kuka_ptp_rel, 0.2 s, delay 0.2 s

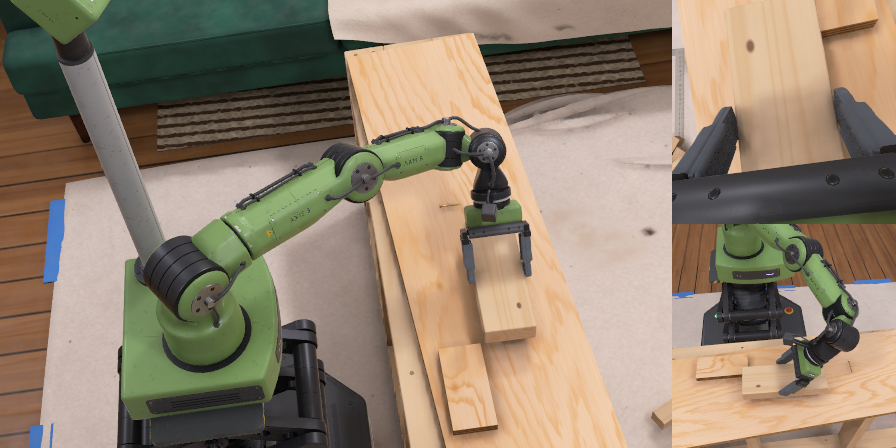R joints -35 85 -27 34 33 80 -94, 532 96 651, -1 -61 -79, -100 1 0, 89. Torso joints 10. Camera 295 -987 2220, -2 62 -78, 99 -10 -10

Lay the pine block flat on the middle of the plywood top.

PTP_REL {A1 -0.68, A2 1.28, A3 0.13, A4 -1.16, A5 -0.79, A6 0.54, A7 1.93}
GRIP(78.8)
